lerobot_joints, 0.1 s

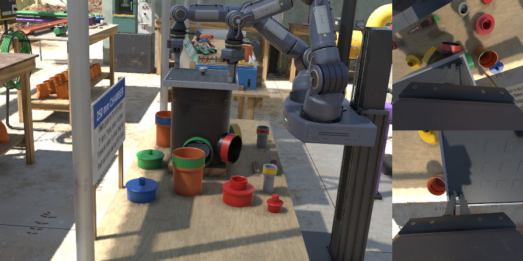R joints -11 58 8 38 -26 89 -165, 645 -122 1071, 0 0 -100, -3 100 0, 9. L joints -74 46 -79 104 27 68 141, 410 116 1071, -1 0 -100, 47 88 0, 9. Torso joints 563. Base. Camera 467 1897 1420, 4 -95 -30, -100 -5 4
{"right_j1.pos": -10.8, "right_j2.pos": 58.3, "right_j3.pos": 7.7, "right_j4.pos": 38.3, "right_j5.pos": -26.0, "right_j6.pos": 89.1, "right_j7.pos": -165.2, "right_grip.pos": 8, "left_j1.pos": -74.4, "left_j2.pos": 46.0, "left_j3.pos": -78.7, "left_j4.pos": 103.6, "left_j5.pos": 26.9, "left_j6.pos": 67.6, "left_j7.pos": 141.0, "left_grip.pos": 8, "t1.pos": 562.7, "forward.pos": 0.0, "left.pos": 0.0, "turn_left.pos": 0.0}

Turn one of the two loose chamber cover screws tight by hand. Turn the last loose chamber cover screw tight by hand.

{"right_j1.pos": -11.5, "right_j2.pos": 58.4, "right_j3.pos": 5.2, "right_j4.pos": 38.2, "right_j5.pos": -23.9, "right_j6.pos": 89.0, "right_j7.pos": -149.0, "right_grip.pos": 0, "left_j1.pos": -73.5, "left_j2.pos": 42.6, "left_j3.pos": -74.9, "left_j4.pos": 103.7, "left_j5.pos": 22.6, "left_j6.pos": 66.1, "left_j7.pos": 129.0, "left_grip.pos": 0, "t1.pos": 562.6, "forward.pos": 0.0, "left.pos": 0.1, "turn_left.pos": 0.0}
